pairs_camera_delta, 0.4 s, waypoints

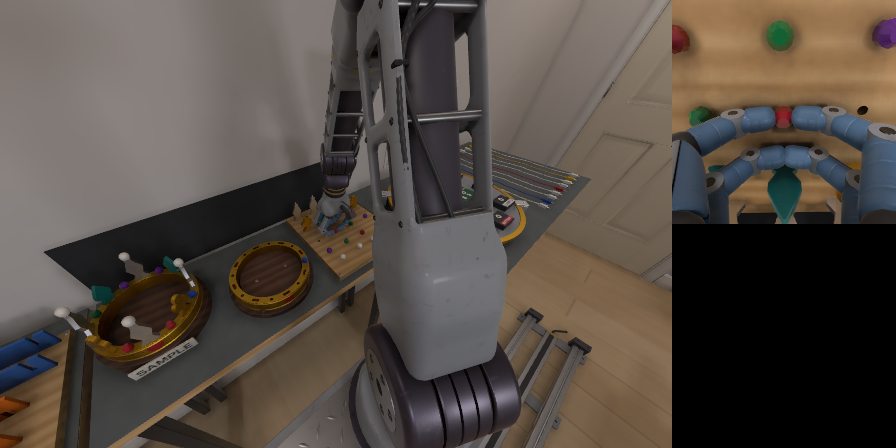R -13 16 727, -6 70 71, -79 40 -46, 11, tips 18 -13 130, 18 13 130, -18 6 130, -18 -6 130. Camera 487, 0 -76 -65

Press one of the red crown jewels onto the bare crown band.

position x=-2 y=-13 z=-19 rotation rx=+0.1 ry=+1.7 rz=+1.5 grip=-11 thumb thumb_x=+0 thumb_y=+7 thumb_z=-3 index index_x=+0 index_y=-11 index_z=-6 middle middle_x=+0 middle_y=-12 middle_z=-7 ring ring_x=+0 ring_y=+10 ring_z=-6
